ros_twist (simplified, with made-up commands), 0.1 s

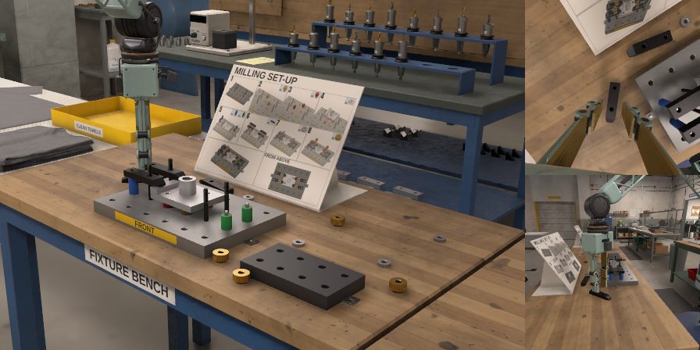R 935 294 912, 0 0 -100, -65 -76 1, 48. Camera -124 -1056 1436, 70 63 -32, 67 -74 1

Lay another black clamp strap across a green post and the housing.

twist: {linear: {x: 0.001, y: 0.000, z: -0.025}, angular: {x: 0.00, y: 0.00, z: 0.00}}
gripper: {position: 0.048}
